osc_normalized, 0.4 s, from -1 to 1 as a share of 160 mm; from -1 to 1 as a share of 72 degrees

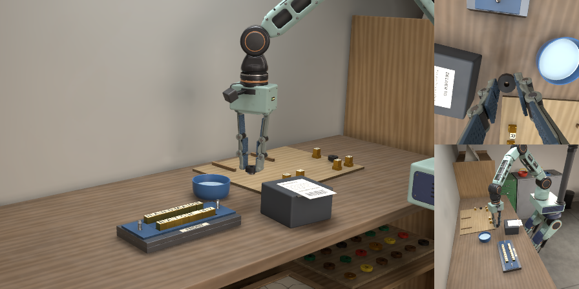R 479 221 908, 0 -1 -100, 92 39 -1, 28. Base. Camera -522 1166 1298, 74 -62 -25, -64 -77 2

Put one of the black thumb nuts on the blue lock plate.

[-0.143, 0.548, -0.035, 0.001, 0.000, 0.639, 0.74, 0.000, 0.000, 0.000]
